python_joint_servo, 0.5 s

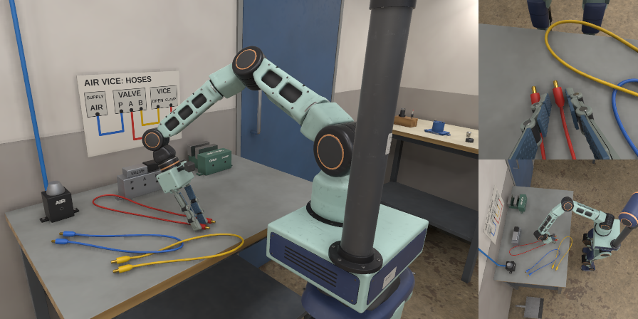R joints 12 63 41 87 -40 77 17, 449 88 25, -43 -21 -88, -44 90 0, 29. Torso joints 424. Base. Camera -303 623 540, 69 -65 -32, -68 -73 1
arm.servo_j([0.206, 1.102, 0.723, 1.512, -0.691, 1.348, 0.294])
arm.gripper.move(0.029)
torso.move(0.424)
base.move(0.000, 0.000, 0.000)

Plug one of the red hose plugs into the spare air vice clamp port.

arm.servo_j([0.204, 1.104, 0.722, 1.512, -0.692, 1.346, 0.295])
arm.gripper.move(0.000)
